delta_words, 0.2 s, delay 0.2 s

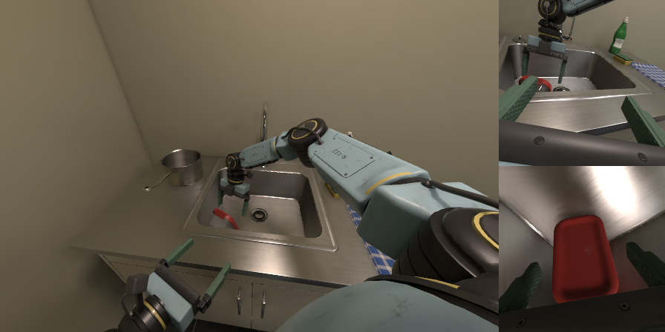R -74 537 489, -15 96 -23, 87 1 -50, 110. L -104 404 213, 50 12 86, 86 0 -51, 110. Camera 683, 0 56 83, 100 0 0

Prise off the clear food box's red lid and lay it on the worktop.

R down 15 away 9 cw 3 tipright 1 L right 0
